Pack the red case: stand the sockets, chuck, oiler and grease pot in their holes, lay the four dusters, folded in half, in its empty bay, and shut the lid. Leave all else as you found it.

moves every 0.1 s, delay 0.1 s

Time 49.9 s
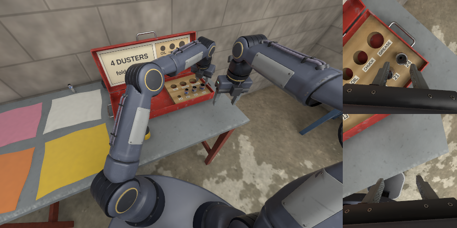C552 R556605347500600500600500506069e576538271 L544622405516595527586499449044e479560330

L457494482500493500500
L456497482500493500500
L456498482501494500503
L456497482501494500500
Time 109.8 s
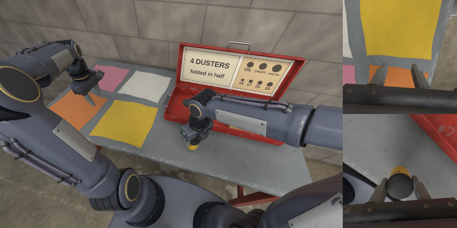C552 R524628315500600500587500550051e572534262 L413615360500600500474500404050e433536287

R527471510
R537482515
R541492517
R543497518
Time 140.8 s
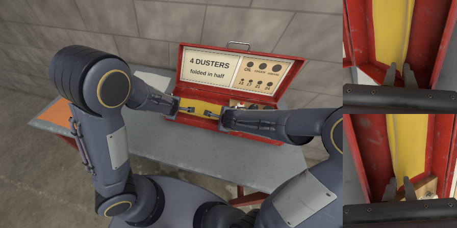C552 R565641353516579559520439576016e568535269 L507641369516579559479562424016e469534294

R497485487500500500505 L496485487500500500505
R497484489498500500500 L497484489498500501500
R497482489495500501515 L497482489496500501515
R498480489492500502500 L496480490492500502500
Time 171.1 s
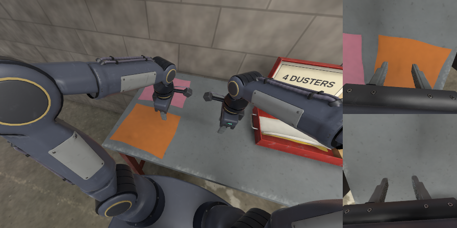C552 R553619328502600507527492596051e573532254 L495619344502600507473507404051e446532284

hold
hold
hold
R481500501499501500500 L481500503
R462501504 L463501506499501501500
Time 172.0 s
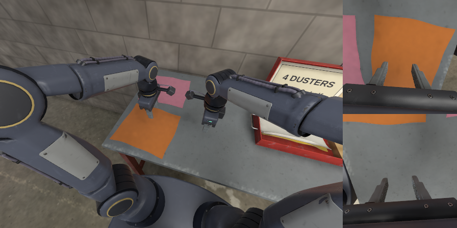C552 R538620330502600505529495596051e565532261 L480620347502600505471505404051e440533282

R466507503499501501500 L467507506499502501500
R468508503499502501500 L469508505499501501500
R470509502 L472508505499501501500
R473510502499501501500 L474509505499501501500
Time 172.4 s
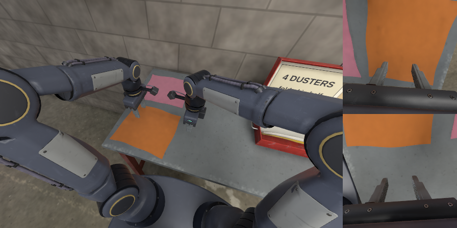C552 R520623332501600503531497595051e557534268 L463624350501600503469503405051e437533281

R474512502499501501500 L474512504499501500500
R475515501499502501500 L475515504499501500500
R475519500e478508512 L477519504499502501500
R478521500500501500500 L479521504
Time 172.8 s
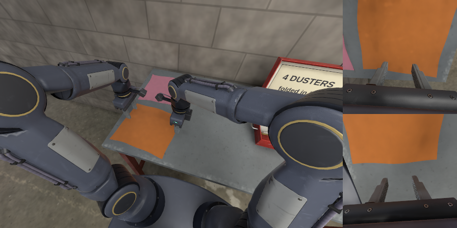C552 R508629333500600501533499594051e549537274 L452629352501600501467501406051e439533284

R483520501500501500500 L484520502500501500500
R488520500 L488520501500501500500
R493518500500501501500 L494518501
R497515500 L498514500
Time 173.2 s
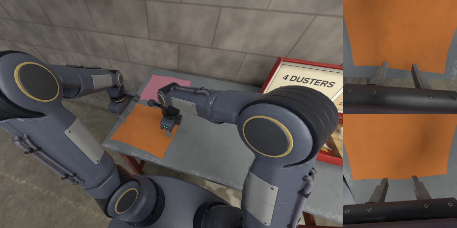C552 R500639333501600500535500594051e541541279 L444639354500600500465500406051e442534290

R499513499 L499513499
R500512499 L499512499
R501507499 L500506499
hold
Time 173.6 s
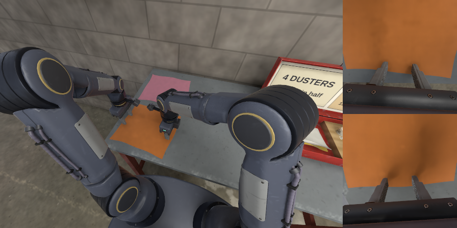C552 R499644333500600500535500594051e539542282 L443644354500600500465500406051e444535295

L501499499
hold
R500499499
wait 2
L501499499
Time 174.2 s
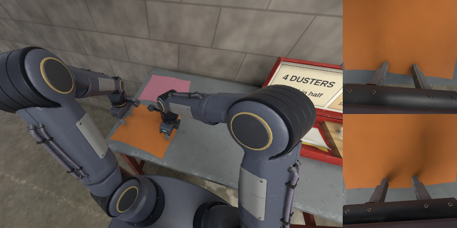C552 R499645333500600500535500594051e539543282 L443646354500600500465500406051e444535295

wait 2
R501501499 L501500499
R501503499 L501501499
R501503499 L501502499
R501502499 L501502499
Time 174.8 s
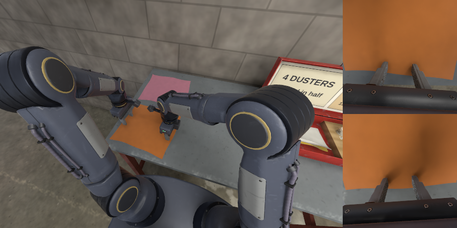C552 R499646333500600500535500594051e539543282 L443646354500600500465500406051e444535295

R501502499 L501501498
R501502499500500500497 L501501499
R501502499500500500490 L500501499500500500490
R501501499500500500490 L500501499500500500490
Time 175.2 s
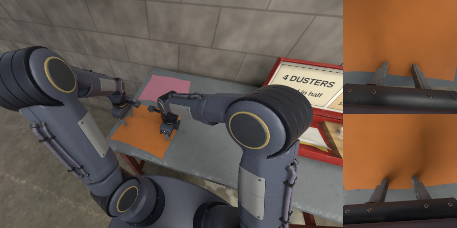C552 R499647333500600500535500594051e539543283 L443647354500600500465500406051e444535296

R501501499500500500490 L501501499500500500490
R501501499500500500490 L501500499500500500490
R501501499500500500490 L500500499500500500490
R501501499500500500490 L500501499500500500490
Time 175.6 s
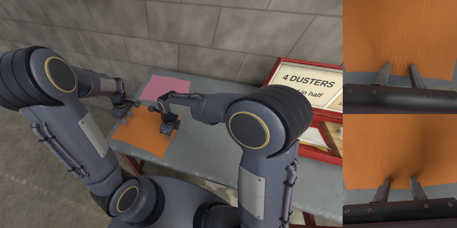C552 R499647333500600500535500594041e539543283 L443647354500600500465500406033e445535296

L500500499500500500490
L500500499500500500490
R501501499500500500490 L500500499500500500490
R501501499500500500490 L500500498500500500490
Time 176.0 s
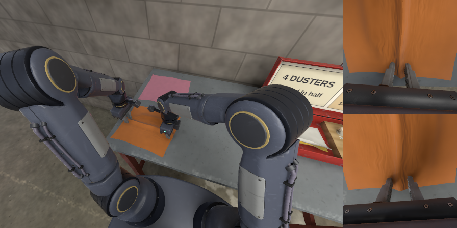C552 R499647333500600500535500594025e539543283 L443647354500600500465500406015e444536296

R501501499500500500490 L500501498500500500494
R501501499500500500490 L501500499500500500494
R501501499500500500493 L501500499
R501501499500500500493
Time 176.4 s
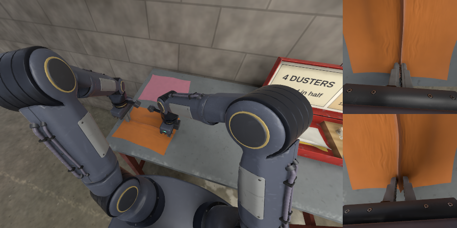C552 R499647333500600500535500594006e539543283 L443647354500600500465500406003e444535296

L500501499
R501501499500500500495
hold
L501500499
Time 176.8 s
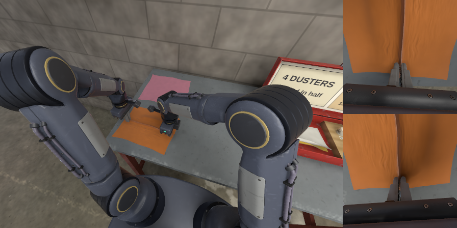C552 R499647333500600500535500594002e538543283 L443647354500600500465500406003e444536296

hold
hold
hold
L500501499
hold
L501500499
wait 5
L500501499
hold
L501500499
hold
hold
hold
hold
L500501499
hold
L501500499
hold
hold
hold
hold
L500501499
hold
L501500499
hold
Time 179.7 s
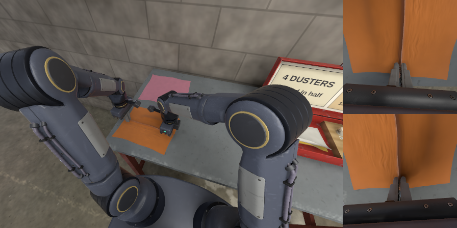C552 R499647333500600500535500594002e539543283 L443647354500600500465500406003e444536296

hold
hold
L500501499
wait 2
R501489499 L500489499501499500500
R501478499 L500477499
R500472498 L500471498
R501471498 L501471499
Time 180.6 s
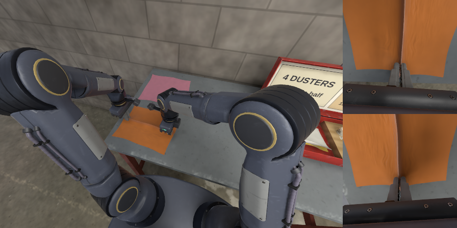C552 R499642333500600500535500594002e540542281 L443642354500600501465501406003e443535292

R502470499501500500500 L502470499
R503467500 L502467500
R504467500501499500500 L504467500501500500500
R506468501501499499500 L506468500502499500500
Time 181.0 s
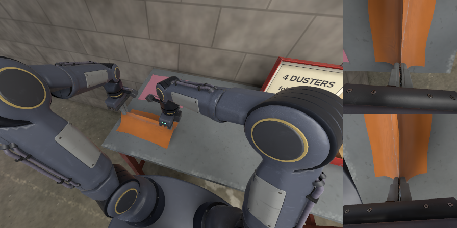C552 R500629333500600501535499594002e544538276 L443629354500600501465501406003e438534285

R508470502502499499500 L507470500502499500500
R510473503502499499500 L509472500502499499500
R514477504502500499500 L513476502502499499500
R520479506503500499500 L519479504502500499500
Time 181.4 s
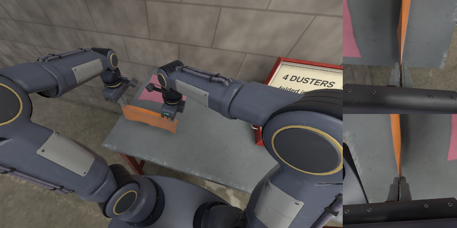C552 R502617334501600503534497594002e547536272 L446617355501600503466503406003e434534279

R528481508503499499500 L527481507502500499500
R534482509503499499500 L534482509503499500500
R539484511503499499500 L538484510503499500500
R542486512503499499500 L541486510503499499500
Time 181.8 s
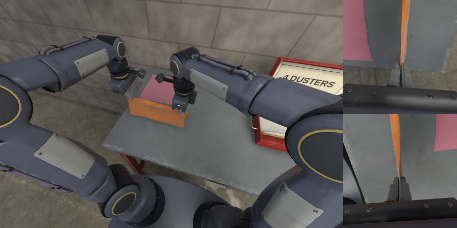C552 R514608338502600507533492594002e554534269 L457607358502600507468507406003e436534280

R540490512503499499500 L539490510503499499500
R538492512503499499500 L537492510503499499500
R534495511503499498500 L534495509503499499500
R533496510 L532497509503499499500
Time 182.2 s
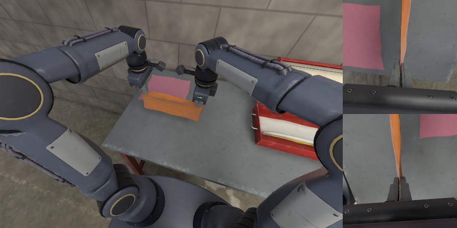C552 R531603344503599511531488594002e561534267 L474603363503599511469512406003e442533285

R531497509502500499500e506500498 L530497509
R531498510503500499500 L530497508502500499500e520499510
R530498510503499499500 L529498508503499499500e520500508
R530498509502499499500 L530498508503499499500
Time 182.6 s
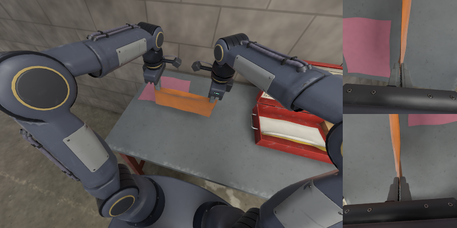C552 R545602349504599515530484594002e565534266 L488602367504599514470515406003e450533290

R529498509502499499500 L528498509502500499500
R528498509 L527498509502500499500
R529499510502500499500 L528499508502499499500
R528500509502500499500 L528499508502499499500
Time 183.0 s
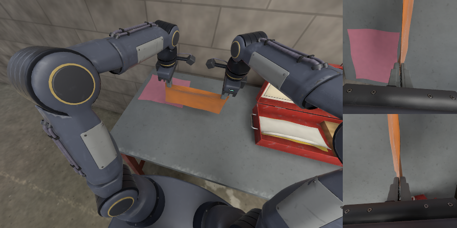C552 R556601353505598517529482594002e568535267 L499601371505598517471518406003e458533294

R528499509502499499500 L527499508
R525499508 L524499508501500499500
R515499505501500500500 L515499505
R505499501 L504499501501500500500
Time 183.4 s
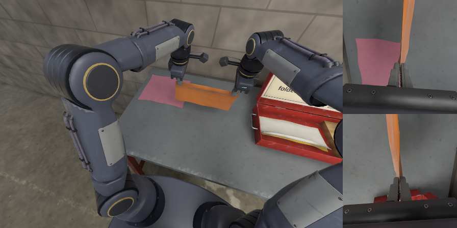C552 R569601358506598520528480594002e571536269 L512601376506598519472520406003e466535299

hold
hold
R499499499
hold
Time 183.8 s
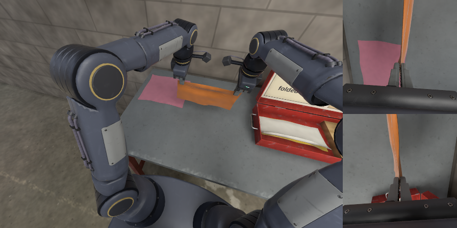C552 R571601359506598520528479594002e572536269 L513601376506598520472521406003e467535299

R499499499 L498500499
R498499499
hold
L499499500
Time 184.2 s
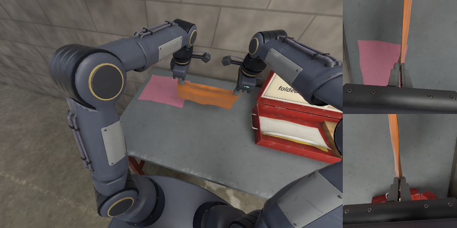C552 R570601359506598520528479594002e571536269 L513601376506598520472521406003e466535299

hold
hold
hold
hold
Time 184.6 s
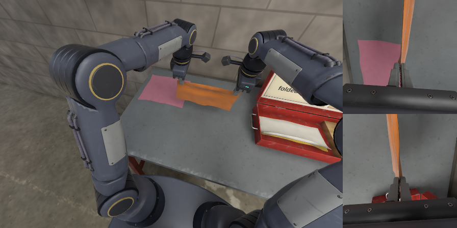C552 R570601359506598520528479594002e571536269 L513601376506598520472521406003e466535299

hold
hold
hold
hold
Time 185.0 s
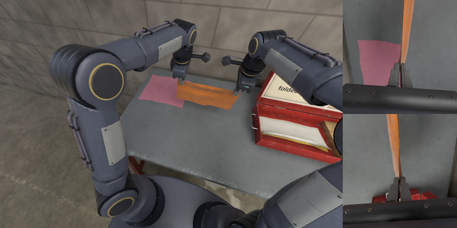C552 R570601359506598520528479594002e571536269 L513601376506598520472521406003e466535299

hold
hold
hold
hold
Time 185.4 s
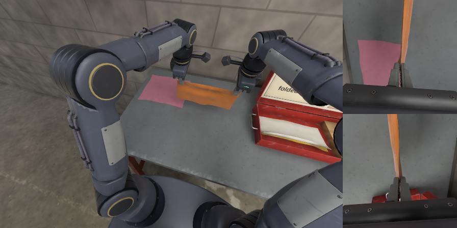C552 R570601359506598520528479594002e571536269 L513601376506598520472521406003e466535299

hold
hold
hold
hold
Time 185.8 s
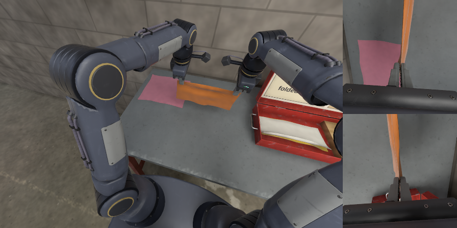C552 R570601359506598520528479594002e571536269 L513601376506598520472521406003e466535299

hold
hold
hold
hold
